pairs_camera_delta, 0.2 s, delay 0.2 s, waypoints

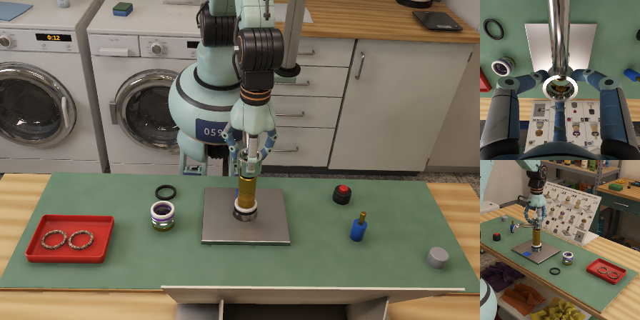R 20 -3 942, -6 78 62, 88 34 -34, 47, tips 0 -30 146, 27 15 146, -29 16 146. Base. Camera 764, 5 -79 -62

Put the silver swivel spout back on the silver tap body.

position x=+0 y=+0 z=+3 rotation rx=+0.1 ry=-0.3 rz=+1.2 grip=-14 thumb thumb_x=+0 thumb_y=+27 thumb_z=-12 index index_x=-35 index_y=-16 index_z=-20 middle middle_x=+34 middle_y=-21 middle_z=-20 | base forward=+0 left=+1 turn_left=+0.0
